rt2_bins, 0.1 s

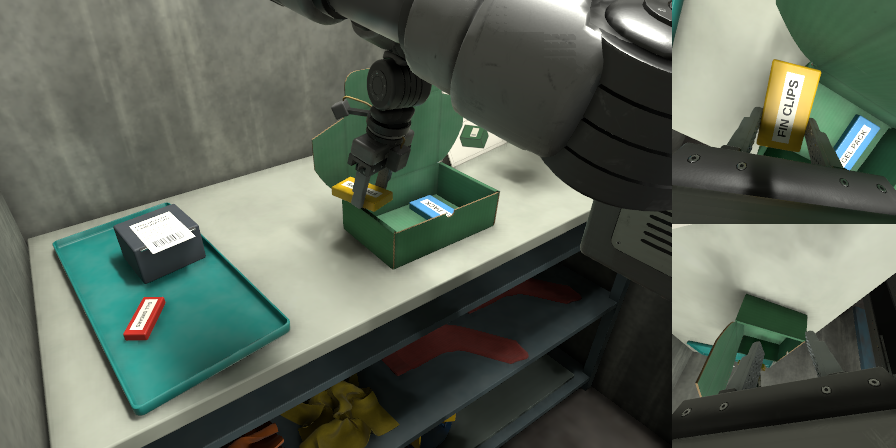R 543 -205 156, -10 61 -79, -82 -50 -28, 55. L 529 156 122, 25 9 -97, 31 -95 -1, 54. Base. Camera -79 560 523, 74 -40 -54, -50 -86 -4

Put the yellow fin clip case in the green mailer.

0 128 128 128 128 128 128 127 129 109 128 128 128 115 136 128 128 128
